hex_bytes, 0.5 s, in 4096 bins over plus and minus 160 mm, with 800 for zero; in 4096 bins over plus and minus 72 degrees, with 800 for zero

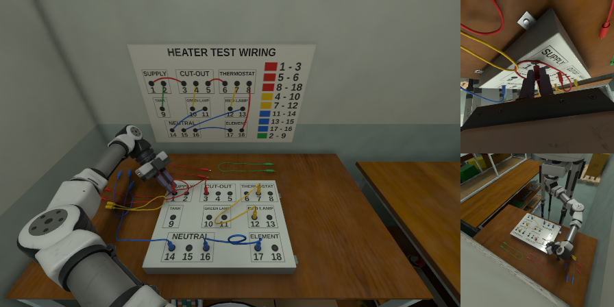R -214 531 461, 57 75 -33, 50 0 87, 12. Base. Head 0 39. Camera 614, 0 63 78, 100 0 0

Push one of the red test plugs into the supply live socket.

86380586C800800800FFF800800800800800
